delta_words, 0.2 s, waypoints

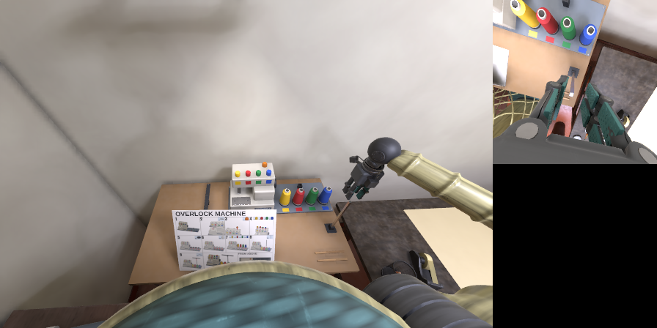R 440 623 443, -1 100 1, 100 0 5, 34. Base. Head -13 46. Camera 921, 0 72 70, 100 0 0

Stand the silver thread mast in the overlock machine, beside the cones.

R left 1 down 8 near 4 tipnear 1 B500500500
